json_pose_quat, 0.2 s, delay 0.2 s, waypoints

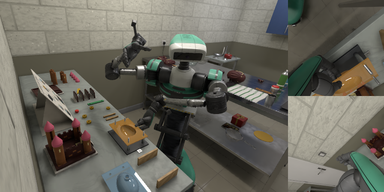R 495 -145 492, 62 78 -4, 73 -60 -33, 96, tips 15 -12 123, 21 106 124, 4 106 125, -13 107 122, -28 104 102. L 445 -147 56, 87 -49 -8, 7 -4 100, 2, tips 15 -36 124, 24 -53 125, 6 -53 125, -10 -43 56, -22 -42 51. Base. Camera 1169 172 658, -83 -33 -45, -40 91 7
{"right": {"position": [0.495, -0.145, 0.492], "rotation": [0.402, -0.693, -0.199, -0.564], "gripper": 0.096, "thumb": [0.015, -0.012, 0.123], "index": [0.021, 0.106, 0.124], "middle": [0.004, 0.106, 0.125], "ring": [-0.013, 0.107, 0.122], "little": [-0.028, 0.104, 0.102]}, "left": {"position": [0.445, -0.147, 0.056], "rotation": [0.585, 0.636, 0.369, 0.342], "gripper": 0.002, "thumb": [0.015, -0.036, 0.124], "index": [0.024, -0.053, 0.125], "middle": [0.006, -0.053, 0.125], "ring": [-0.010, -0.043, 0.056], "little": [-0.022, -0.042, 0.051]}, "base": [0.000, 0.000, 0.000]}

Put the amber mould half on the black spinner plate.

{"right": {"position": [0.494, -0.145, 0.493]}, "left": {"position": [0.445, -0.148, 0.057], "rotation": [0.584, 0.637, 0.366, 0.346], "gripper": 0.017, "thumb": [0.015, -0.030, 0.124], "index": [0.023, -0.061, 0.125], "middle": [0.006, -0.061, 0.125], "ring": [-0.010, -0.041, 0.060], "little": [-0.022, -0.041, 0.053]}}
